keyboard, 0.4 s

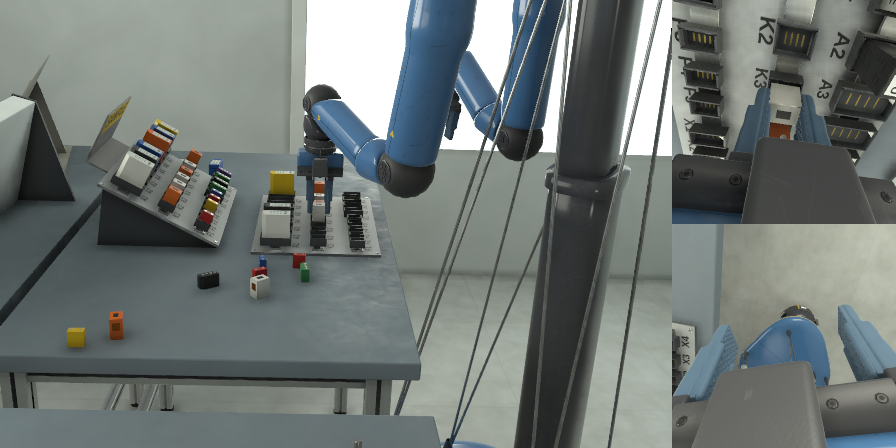R 251 445 1906, -9 98 18, 92 2 39, 94. L -17 536 1588, 0 100 0, -100 0 -2, 26. Base. Camera 588, 1 34 94, 100 -4 0

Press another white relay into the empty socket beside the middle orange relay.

L> f14 s1 x26
